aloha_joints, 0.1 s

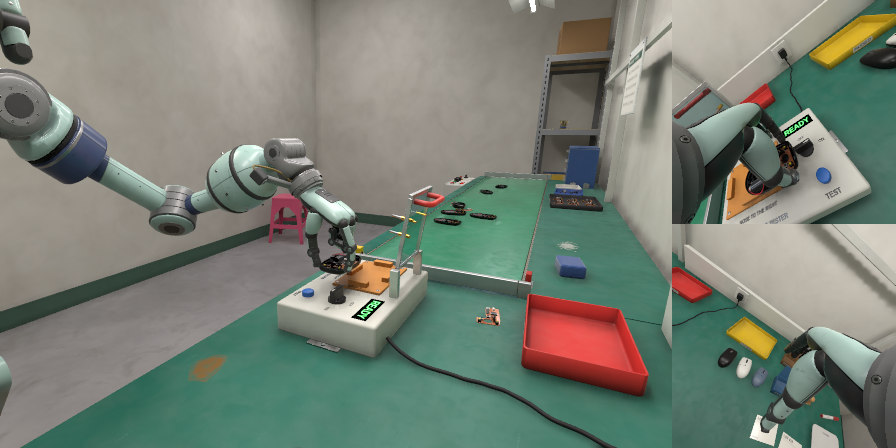R joints 125 12 -89 105 -92 91 -87, 449 63 398, 0 0 -100, 100 0 0, 96, tips 15 -12 123, 21 106 124, 4 106 125, -13 107 122. L joints -3 50 27 109 55 -80 -1, 461 516 116, 2 0 -100, -100 0 -2, 31, tips 15 -14 124, 15 -77 125, 7 -45 63, -10 -42 56. Torso joints 348. Camera 789 -52 349, -48 85 -24, 87 49 0
[-0.060, 0.874, 0.466, 1.909, 0.967, -1.397, -0.019, 0.33, 0.015, -0.014, 0.124, 0.015, -0.077, 0.125, 0.007, -0.045, 0.063, -0.010, -0.042, 0.056, 2.183, 0.204, -1.548, 1.832, -1.611, 1.597, -1.515, 1.00, 0.015, -0.012, 0.123, 0.021, 0.106, 0.124, 0.004, 0.106, 0.125, -0.013, 0.107, 0.122, 0.348]

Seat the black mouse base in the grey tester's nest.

[-0.011, 0.904, 0.473, 1.741, 1.010, -1.361, -0.150, 0.17, 0.016, -0.028, 0.122, 0.016, -0.064, 0.123, 0.007, -0.044, 0.063, -0.010, -0.041, 0.056, 2.183, 0.204, -1.549, 1.832, -1.612, 1.596, -1.515, 1.00, 0.015, -0.012, 0.123, 0.021, 0.106, 0.124, 0.004, 0.106, 0.125, -0.013, 0.107, 0.122, 0.348]
